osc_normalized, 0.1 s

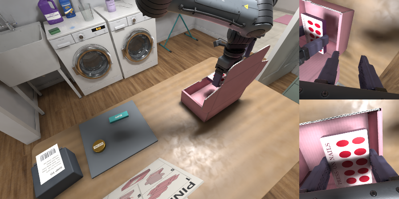R 384 68 967, 0 0 -100, -5 100 0, 74. L 352 213 1021, 28 -39 -88, -4 91 -42, 40. Base. Camera 658 -411 1418, -60 26 -76, 49 87 -9

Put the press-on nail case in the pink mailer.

[0.000, -0.001, -0.114, 0.000, 0.000, 0.000, -0.52, 0.000, 0.000, 0.000, 0.000, 0.000, 0.000, 0.15, 0.000, 0.000, 0.000]
